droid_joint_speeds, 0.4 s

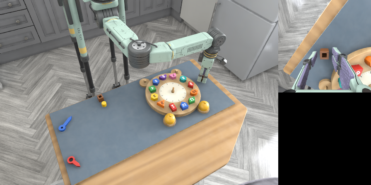R joints 5 91 -89 91 -89 91 46, 649 360 41, 0 0 -100, 63 -77 0, 45. Torso joints 578. Base. Camera 1205 -324 838, -58 31 -75, 47 88 0

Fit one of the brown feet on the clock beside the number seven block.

[0.00, 0.00, 0.00, 0.00, 0.00, 0.00, 0.00, 0.88, 0.000, 0.000, 0.000, 0.000]
